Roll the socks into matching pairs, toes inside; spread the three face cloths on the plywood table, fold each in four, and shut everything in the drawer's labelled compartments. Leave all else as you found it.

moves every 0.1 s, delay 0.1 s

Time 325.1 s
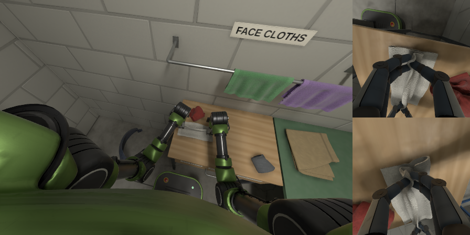C560 R559696339493597479471478407000t500491645i512505647m488506647e559653249 L512696351498598479515522596000t500505642i512492645m488493644e462652275 E514560

R501498505482502506500 L501498506481498503500
R502499506482502507500 L502499506481497503500
R503500507482502507500 L502500507481497503500
R503500508482503507500 L502500507481497502500
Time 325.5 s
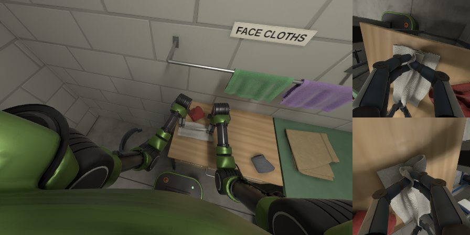C560 R559696340485590459470457415000t500491645i512505647m488506647e560650262 L512696352495590457512543590000t500505642i512492645m488493644e468649287 E514560

R503500508482503506500 L502500508481498502500i500517492
R503500507484503506500 L502500508482498502500
R503501507485502506500 L502501508484498502500
R503504507487502505500 L502504509486498501500m500515493
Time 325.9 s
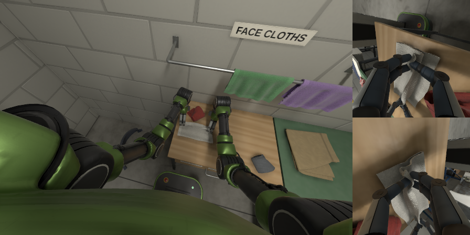C560 R560696342478578442472438427000t500491644i512505647m488506647e562645275 L513696354494578438508562578000t500505642i512493645m488494644e473643299 E514560

R503506508488502505500 L503506510487498501500
R502508507489502504500 L503508511489498501500
R502508507490502504500 L503508510490498501500
R502507505492501503500 L502508508492498501500
